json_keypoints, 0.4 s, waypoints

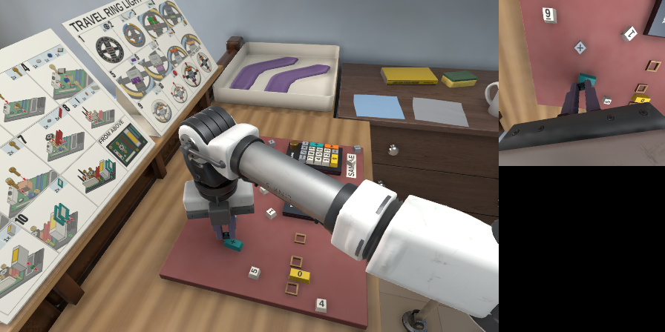R 765 178 933, 0 1 -100, -93 -36 -1, 13. Camera 606 467 1387, 25 -70 -67, -96 -29 -6
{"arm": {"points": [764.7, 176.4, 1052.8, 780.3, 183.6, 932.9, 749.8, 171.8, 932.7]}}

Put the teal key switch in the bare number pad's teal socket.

{"arm": {"points": [664.9, 66.7, 1063.5, 674.4, 69.1, 943.5, 654.7, 65.6, 943.5]}}
